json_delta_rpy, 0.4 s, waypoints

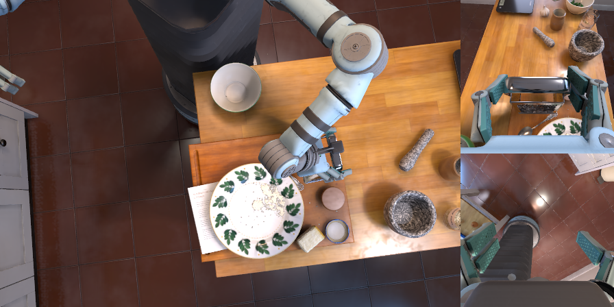R 552 -211 1127, 0 0 -100, 0 -100 0, 120. L 201 595 1186, -54 45 -71, 64 77 0, 92. Camera 441 465 2083, -9 -7 -99, -61 79 0

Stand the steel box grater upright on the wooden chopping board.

{"right": {"position": {"x": 0.4, "y": -0.3, "z": -0.3}}, "left": {"position": {"x": -16.7, "y": 0.0, "z": -35.4}, "rotation": {"roll": 0.0, "pitch": 0.1, "yaw": 4.2}, "grip": 0.66}}
